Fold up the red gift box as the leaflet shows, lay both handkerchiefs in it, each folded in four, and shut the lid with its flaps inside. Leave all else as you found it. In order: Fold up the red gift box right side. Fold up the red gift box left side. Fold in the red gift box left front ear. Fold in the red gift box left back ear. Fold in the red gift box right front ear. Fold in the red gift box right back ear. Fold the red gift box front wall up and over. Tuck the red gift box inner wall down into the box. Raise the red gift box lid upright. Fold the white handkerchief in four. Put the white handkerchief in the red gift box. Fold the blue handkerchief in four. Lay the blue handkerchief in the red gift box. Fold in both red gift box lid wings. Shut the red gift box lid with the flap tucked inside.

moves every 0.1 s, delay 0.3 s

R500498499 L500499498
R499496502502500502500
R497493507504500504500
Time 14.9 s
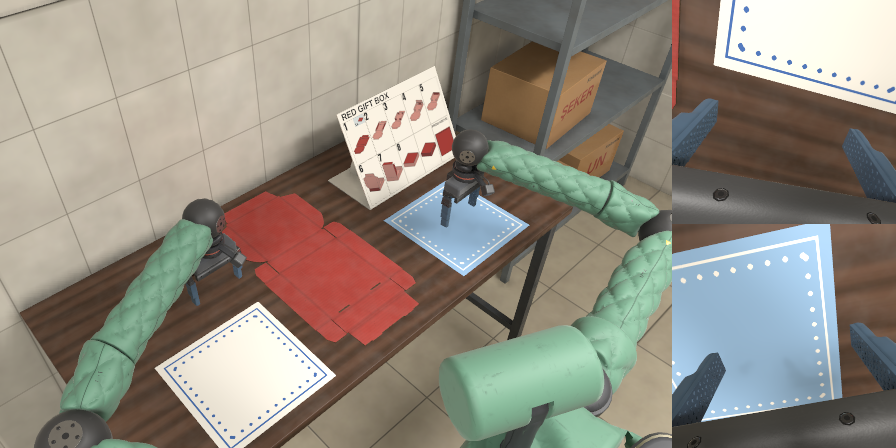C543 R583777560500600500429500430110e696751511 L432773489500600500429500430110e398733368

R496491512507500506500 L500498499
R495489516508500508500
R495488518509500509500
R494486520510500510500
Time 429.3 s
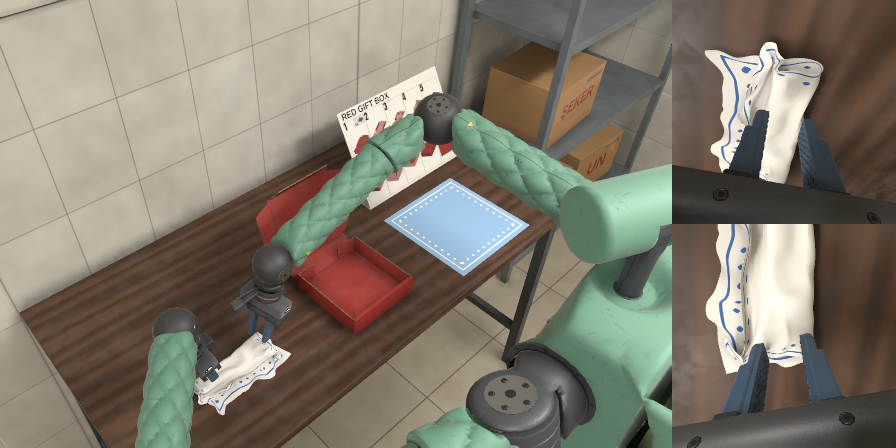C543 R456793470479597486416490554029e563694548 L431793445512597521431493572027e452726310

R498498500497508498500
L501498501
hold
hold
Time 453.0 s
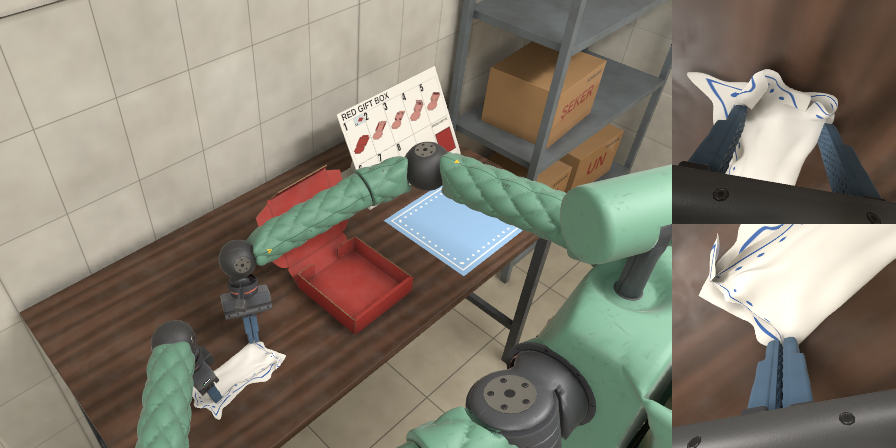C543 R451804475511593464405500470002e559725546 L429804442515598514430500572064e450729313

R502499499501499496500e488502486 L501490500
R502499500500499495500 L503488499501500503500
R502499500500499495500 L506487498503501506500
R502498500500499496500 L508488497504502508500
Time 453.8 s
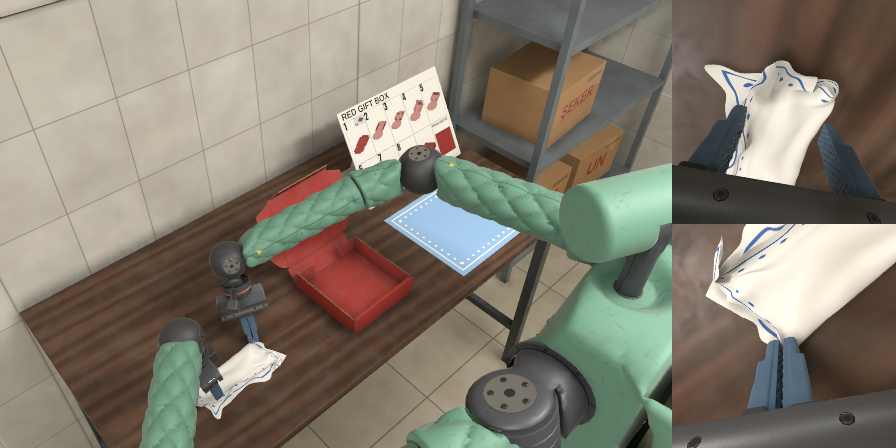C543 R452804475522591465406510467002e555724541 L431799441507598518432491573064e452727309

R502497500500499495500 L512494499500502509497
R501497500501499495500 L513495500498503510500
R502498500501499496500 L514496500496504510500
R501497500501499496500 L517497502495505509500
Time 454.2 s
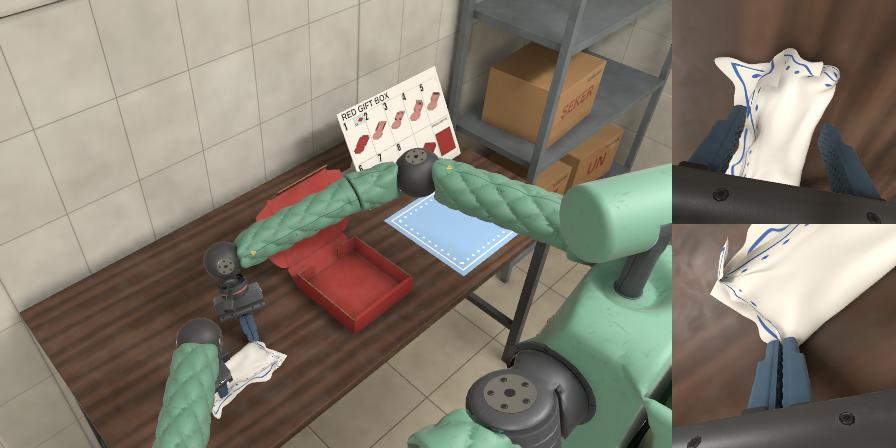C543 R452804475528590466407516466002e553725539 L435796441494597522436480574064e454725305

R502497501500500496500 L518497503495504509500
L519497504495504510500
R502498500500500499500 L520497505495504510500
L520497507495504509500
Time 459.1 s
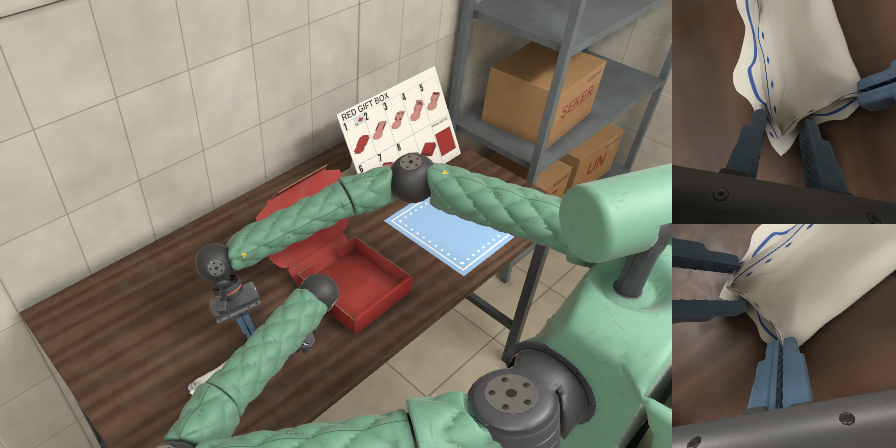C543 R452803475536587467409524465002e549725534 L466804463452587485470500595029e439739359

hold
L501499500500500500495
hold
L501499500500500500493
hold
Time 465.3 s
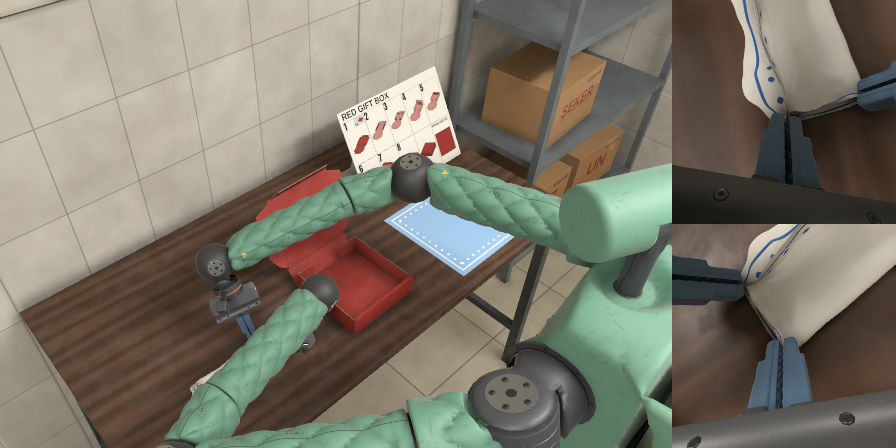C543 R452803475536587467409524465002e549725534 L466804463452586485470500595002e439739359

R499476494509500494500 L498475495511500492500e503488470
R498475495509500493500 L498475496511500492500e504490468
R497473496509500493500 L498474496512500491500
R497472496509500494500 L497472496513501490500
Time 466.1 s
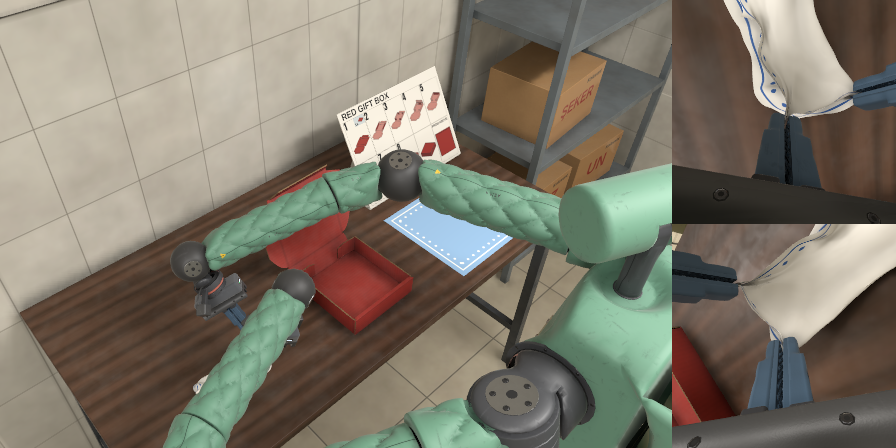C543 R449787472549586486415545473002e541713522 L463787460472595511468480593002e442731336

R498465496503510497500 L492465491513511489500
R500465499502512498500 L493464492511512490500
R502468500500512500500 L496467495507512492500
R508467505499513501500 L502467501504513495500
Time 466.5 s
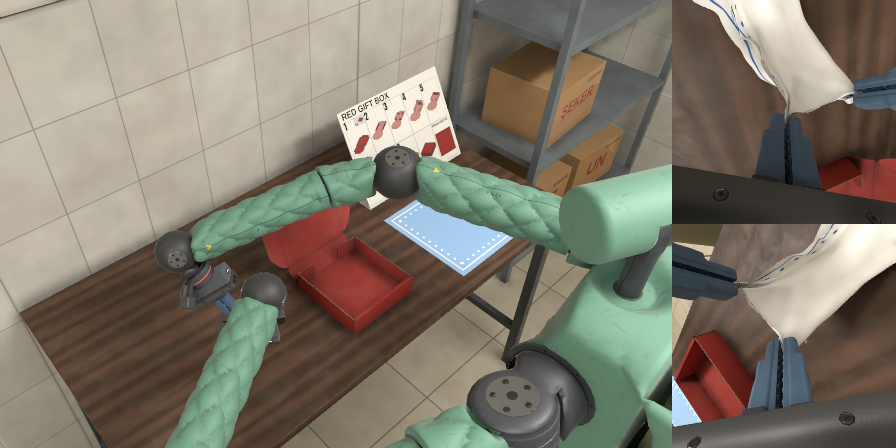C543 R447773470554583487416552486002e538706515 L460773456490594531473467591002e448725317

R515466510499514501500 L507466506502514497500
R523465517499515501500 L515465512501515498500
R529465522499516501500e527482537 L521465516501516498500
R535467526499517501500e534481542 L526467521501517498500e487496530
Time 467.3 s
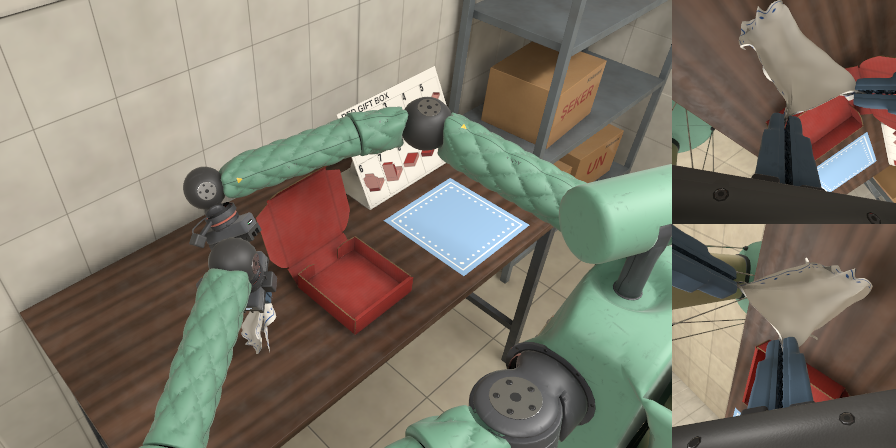C543 R460747480543584467417551520002e554689537 L467746462517590539506459591002e449719316

R500499498
hold
hold
R503498502 L504498502
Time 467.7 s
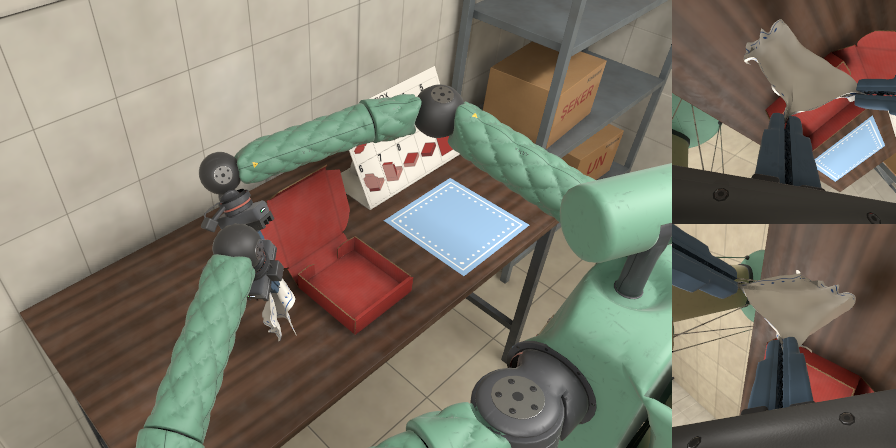C543 R464744482541584464418551526002e561686544 L469744464520590538511459591002e446719320

R503498502 L504498502
R503499502
hold
hold
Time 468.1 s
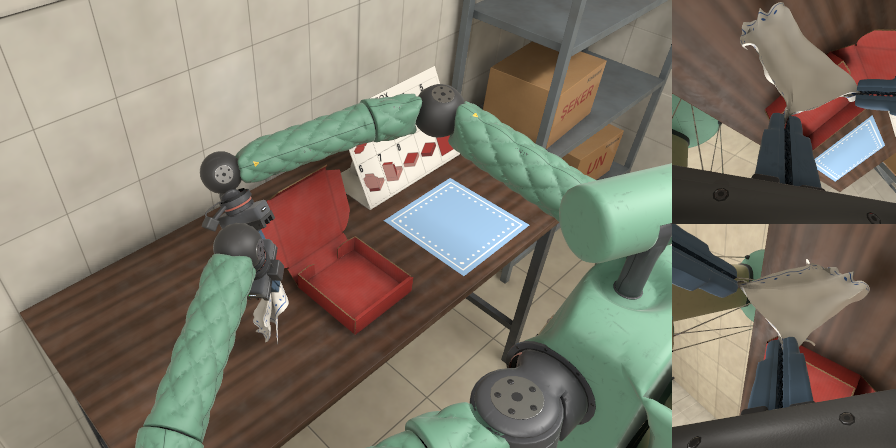C543 R464744483541584464418551526002e562686545 L470744465520590538511460591002e446719321

hold
L502498501
hold
hold
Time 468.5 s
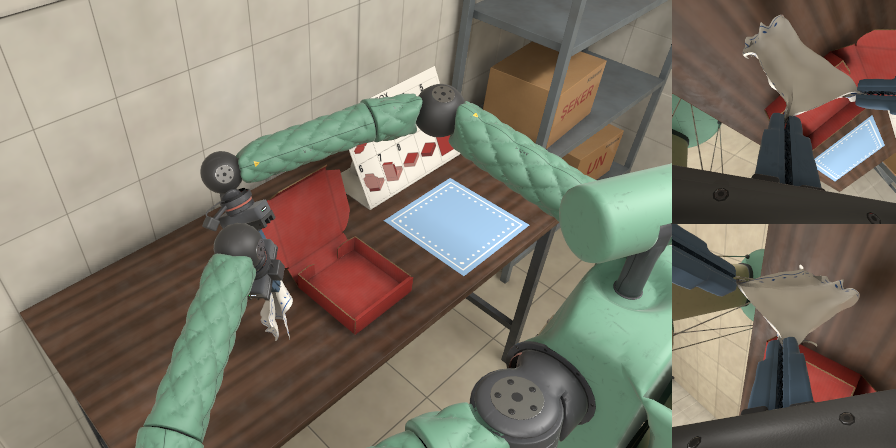C543 R464744483541584464418551525002e562686545 L470744465520590538511459591002e446719321

hold
hold
hold
hold
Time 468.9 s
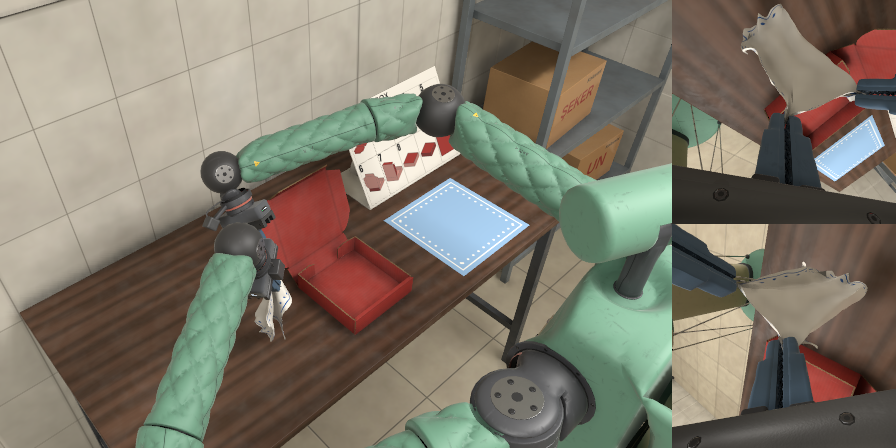C543 R464744484541584464418551525002e562686545 L470743465520590538511459591002e446719322

hold
hold
hold
hold
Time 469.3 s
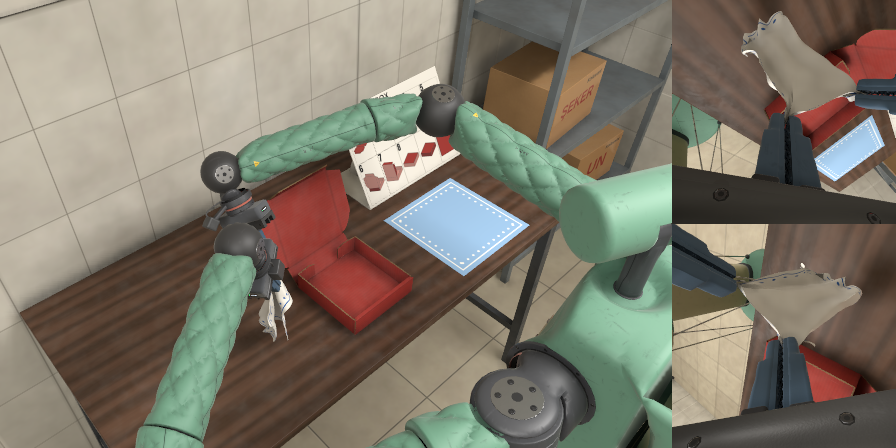C543 R464744484541584464418551525002e562686545 L470743465520590538511459591002e446719322

hold
hold
hold
hold
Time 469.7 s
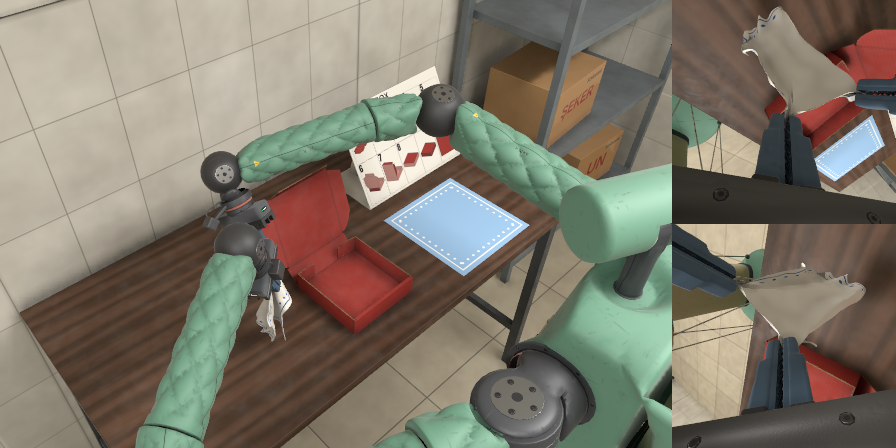C543 R464744484541584464418551525002e562686545 L470743465520590538511459591002e446719322

hold
hold
hold
hold
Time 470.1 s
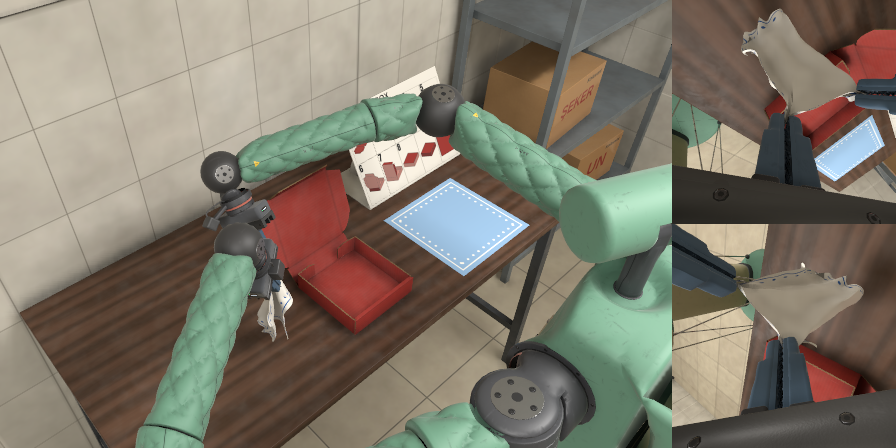C543 R464744484541584464418551525002e562686545 L470743465520590538511459591002e446719322

hold
hold
R517492511500507500500 L513492510500508500500
R533487522499515501500 L524487520501515500500
R541487530499519501500e546492539 L530488526500519500500
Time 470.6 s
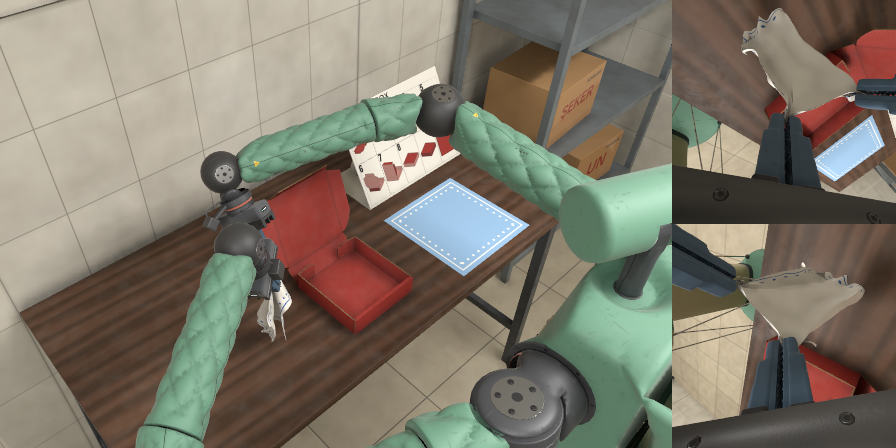C543 R464744484541584464418551525002e562686545 L470743465520590538511459591002e446719322

R540493527500518501500 L527493524500518500500
R535496521500518500500 L523496520500517500500e491504534
R534497520500518500500 L522498518500518500500e492502538
R535497520500518500500 L523498520500518501500
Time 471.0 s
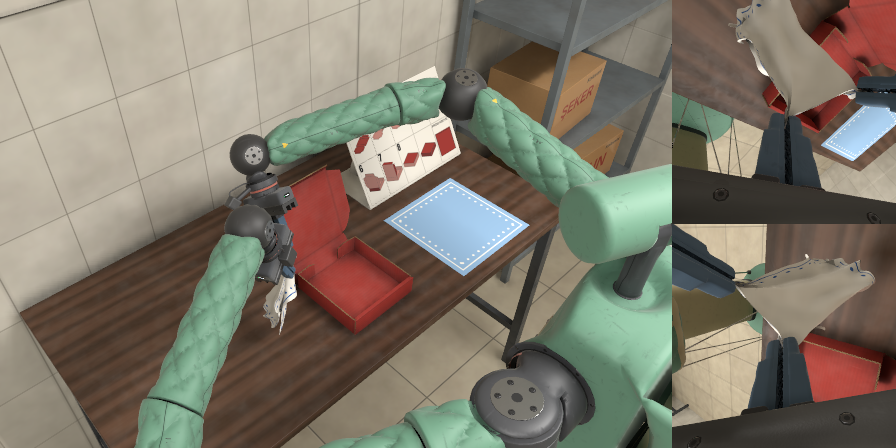C543 R476741492532584456424551541002e576683557 L478740473528590533529459587002e442719333

R535497521500518501500 L524499521500518501500
R536500520500518501500 L525499522500517501500
R535498520500517501500 L524498522501517501500
R534498518500517501500e545498516 L523498521501517502500
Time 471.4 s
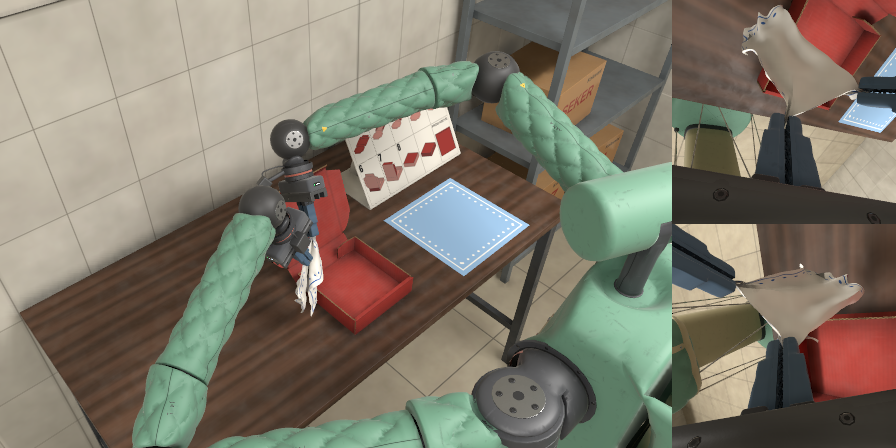C543 R490740501520584450437550559002e596679570 L487740481535590525550459577002e439719347

R532498517500516502500e545497513 L523498520501517502500e499502542
R531498515501515502500 L522498519501516502500e500499541
R531497515501515502500 L521498519501515501500
R529498514501515501500 L521498519501515501500
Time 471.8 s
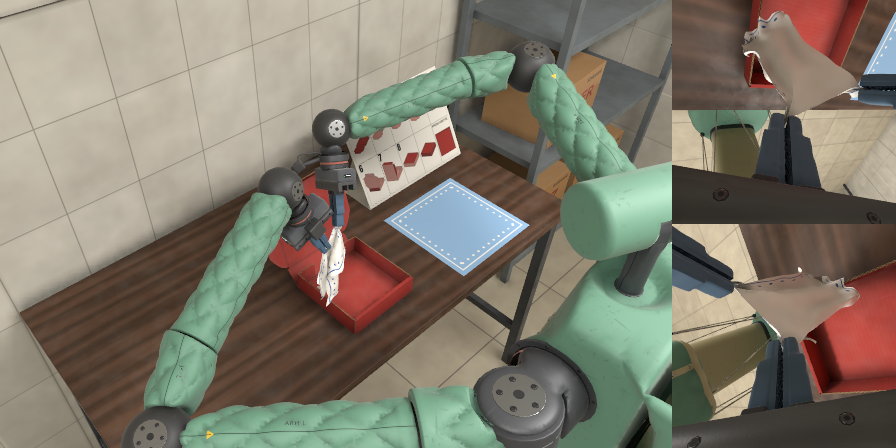C543 R504740509505584447453549573002e618678579 L497740490538591517568460562002e437721364

R527499514501514501500 L520499518501514502500
R525499513501513501500 L519499517501513502500
R524498511501512502500 L517499516501512502500
R522498509501511502500 L516498515501511501500
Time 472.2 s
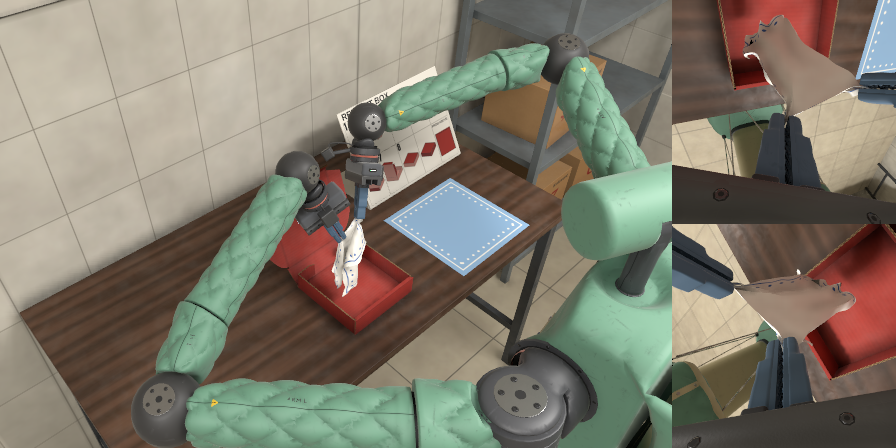C543 R516740515491585448468547582002e638675583 L505739498539591509581461544002e437721379

R519499508501509501500 L514498512501509501500
R512499505501506500500 L509499507501506501500e503500517
Re501499499
hold
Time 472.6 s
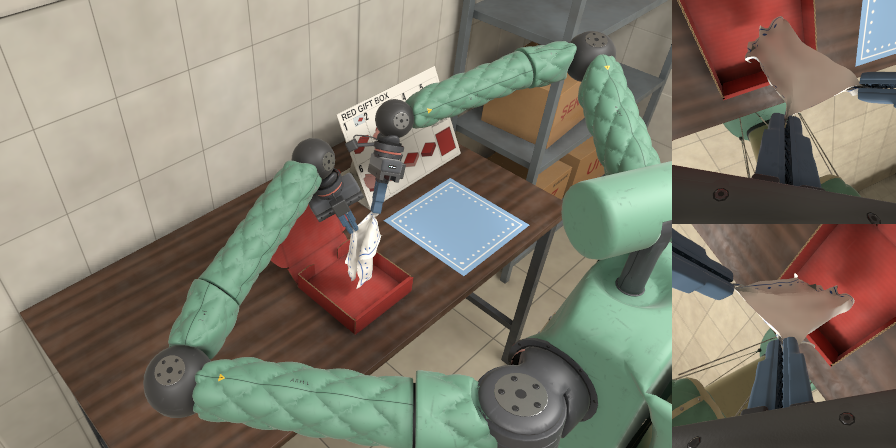C543 R525740520481585452482545587002e653674584 L512739505538592504588462530002e439721392

hold
hold
hold
R501498498
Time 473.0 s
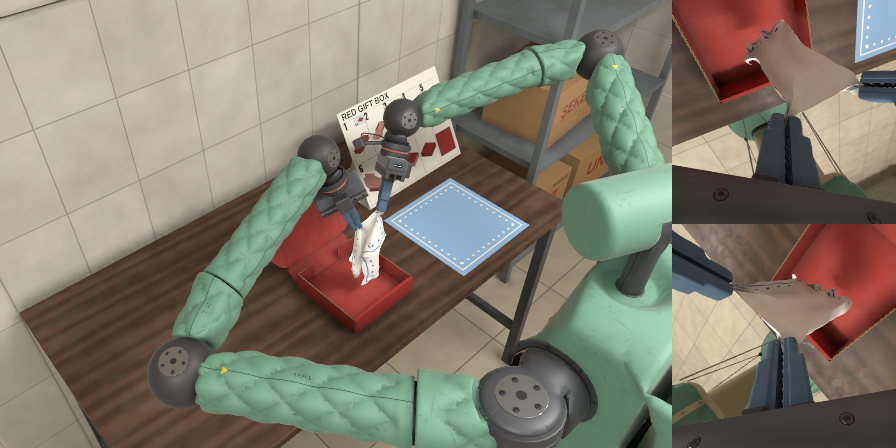C543 R527740521479586453485545588002e658673584 L513740507538593503589463526002e439721395

R499498497 L499499497
R498499496 L498499496
hold
hold
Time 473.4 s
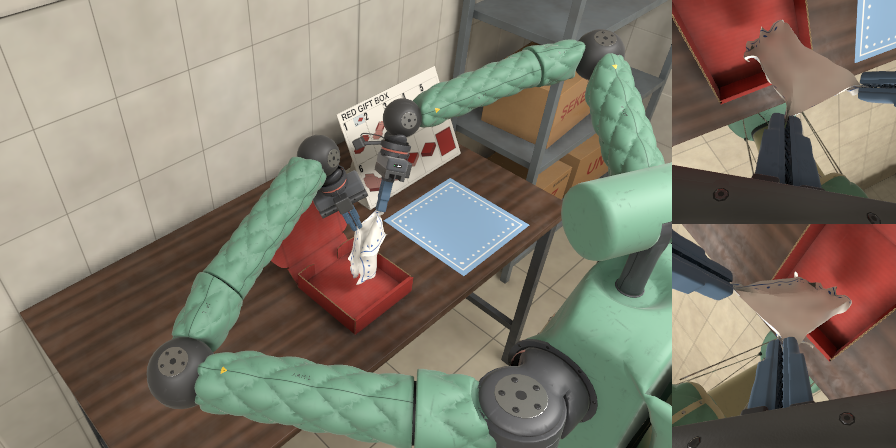C543 R527740521479586453485545588002e658673584 L513740507538593503589463526002e439721395

hold
hold
hold
hold
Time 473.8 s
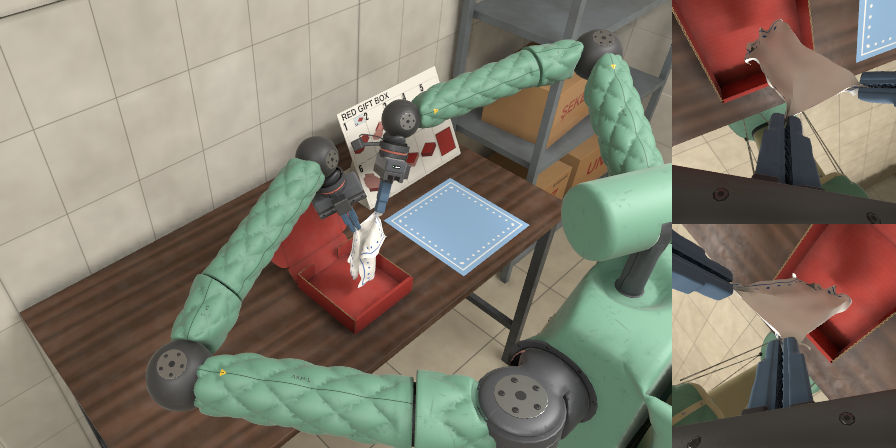C543 R526740520479586453485545588002e657673584 L512740506538593503589463526002e439721394

hold
hold
hold
hold
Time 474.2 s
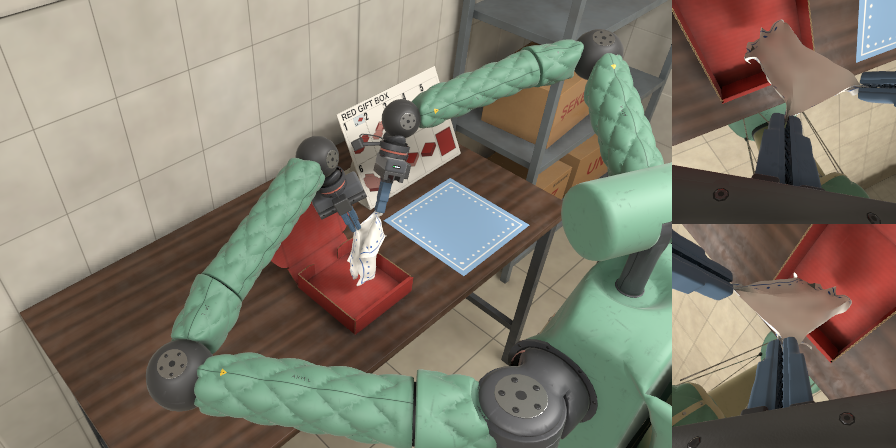C543 R526740520479586453485545588002e657673584 L513740506538593503589463526002e439721394

hold
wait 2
R497500500501500501500 L499500502501500501500
R494502502502500502500 L497502505502500502500
R493504504502500502500 L495504506503500503500
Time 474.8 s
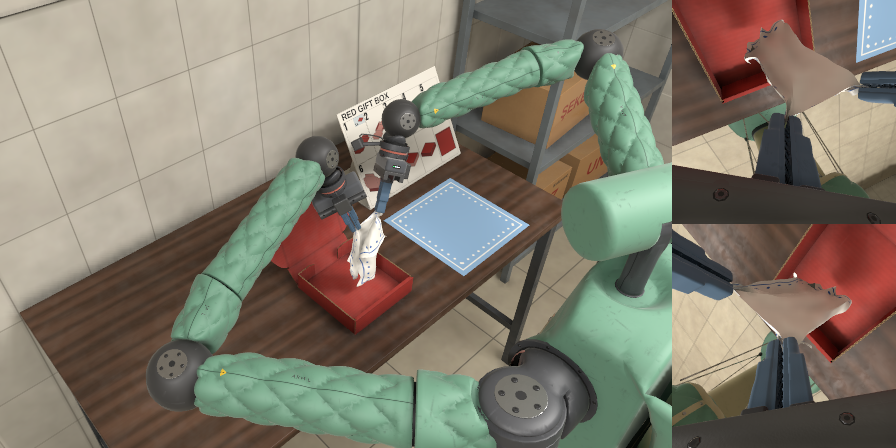C543 R526740520479586453485545588002e657673584 L512740506538593503589463526002e439721394

R493505506503500503500 L493505506504500504500
R492505507503500503500 L492505506505500504500
R492506507503500503500 L492506507505500505500
R492507507503500503500 L492507507505500505500
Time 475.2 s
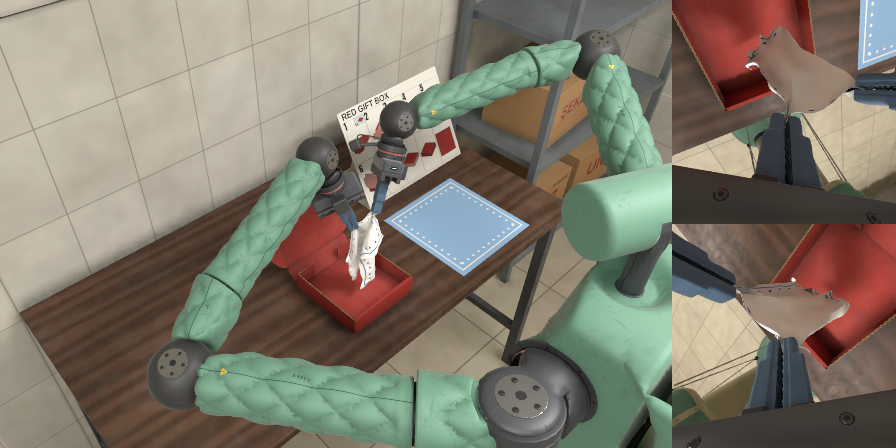C543 R524742522477586455484543589002e656673584 L511741508535594506590465525002e439721395

R492508507503501503500 L492508508505500505500
R491509508504501504500 L491509508505500505500
R491509508504500504500 L491510508505500505500e500503500
R491510508504500504500e489505501 L491510508506500506500
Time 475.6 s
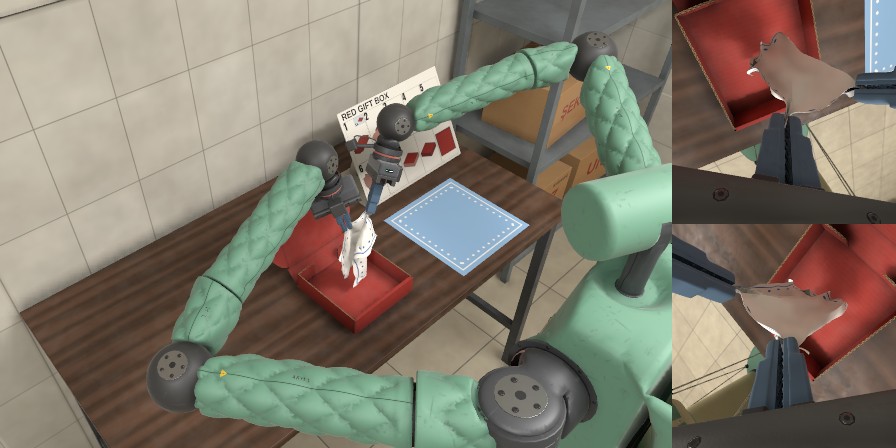C543 R520745525474587458482538591002e654674584 L507744512529595512592469523002e439722394

R491511508504500503500e490505502 L491511508506500506500
R491512509504500504500e489506502 L491512509506500506500
R491514509504500504500 L491514509507500506500
R492514509504500504500 L492514508507500507500
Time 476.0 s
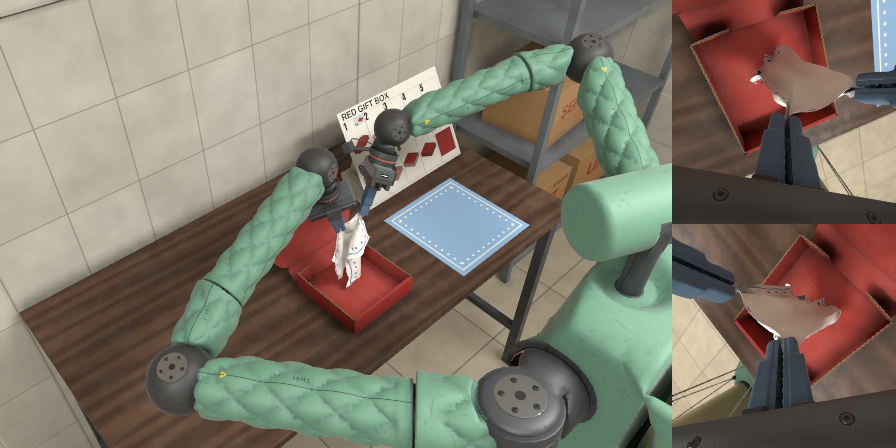C543 R516749529469588463481532593002e653676584 L503749515521596520595475521002e439722393

R494515506504500504500 L494515506507500507500
R499514501504500504500 L499514501507500507500
R504513496503500503500 L504513496507500507500
R508513491503500503500 L509513491507500507500
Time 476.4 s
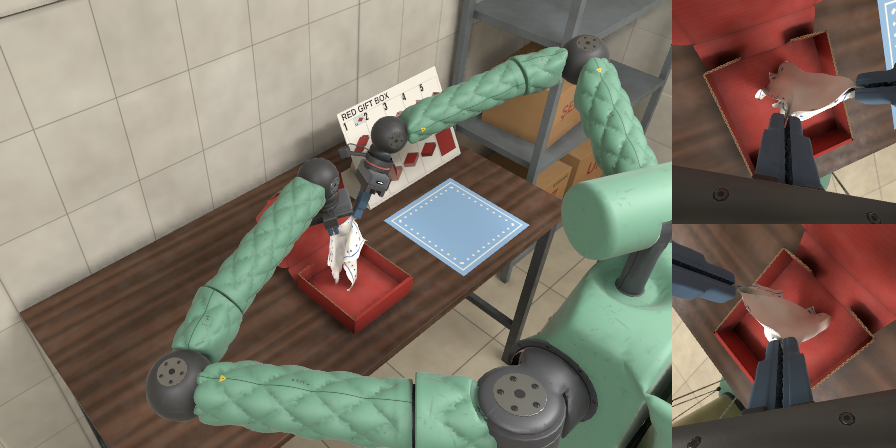C543 R513756533464588468479526594002e651677585 L499756519512595528597482519002e439725392

R511513488504500503500 L511512488507500506500
R512513487504501504500e501500500 L512513487506500505500
R512512487503500504500e499499499 L512513488504500504500
R513514487503500503500e499502500 L512514487503500504500
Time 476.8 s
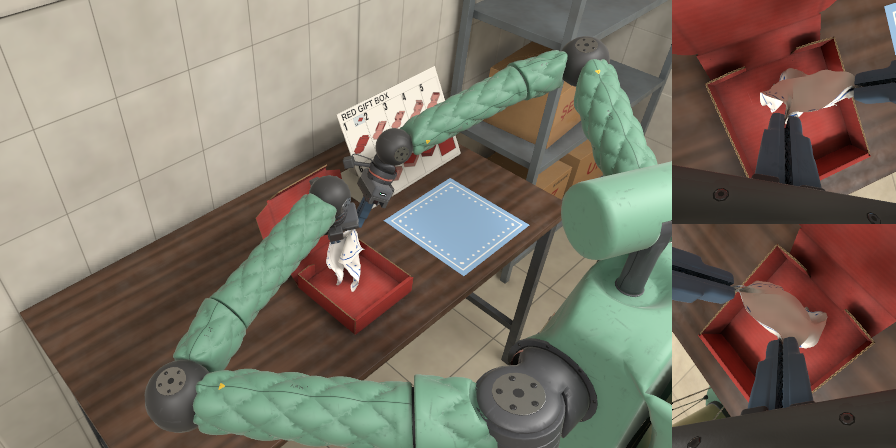C543 R514762531460587472478521595002e651678585 L501762518503593537598490517002e439728389

R512512487503500503500e498503501 L512512487503500503500
R512513487503500502500 L512513486502500502500
R511511488 L511511488502500502500
R510512489 L511512489
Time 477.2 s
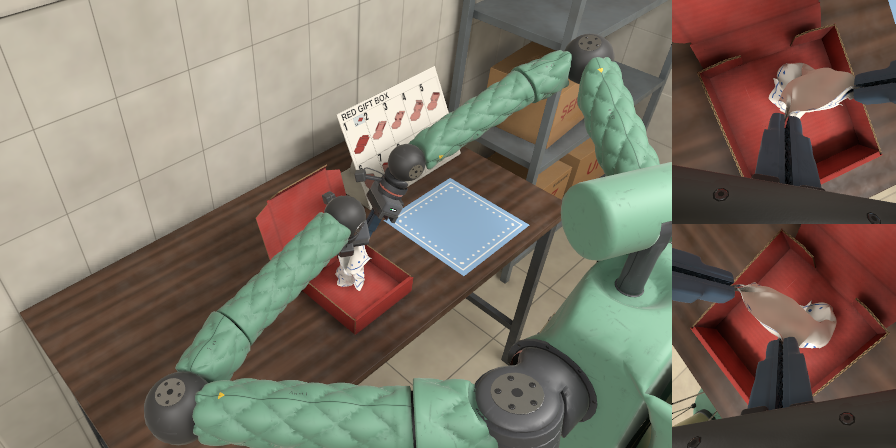C543 R519768527456586476477515596002e653676585 L506768513498590543598495517002e439731385

R510512489 L511513489499500499500
R509511490 L509510491498500498500
R509511491 L508510491
R508510492499500499500e494506501 L508510492498500498500
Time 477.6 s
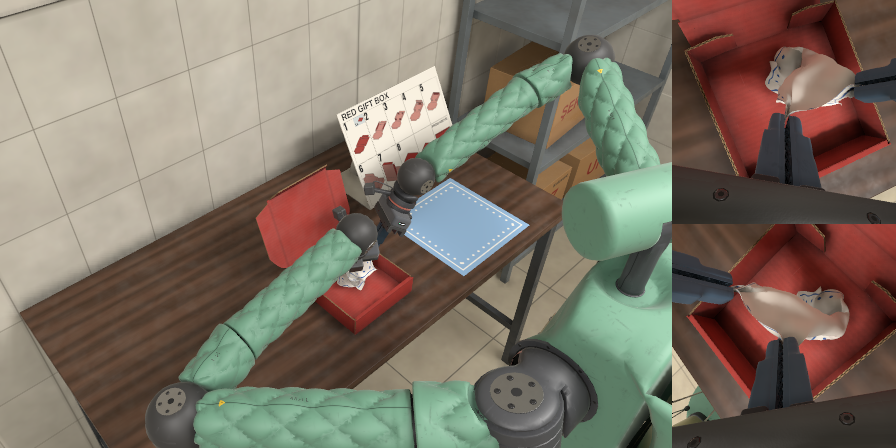C543 R523773522454586478477513596002e653677585 L510773508496589545599496517002e439734382

R508509492498500499500 L507509492498500498500
R507507492498500499500 L507507493497500498500
R506506493499500499500 L506506494498500498500
R504503496 L504503496
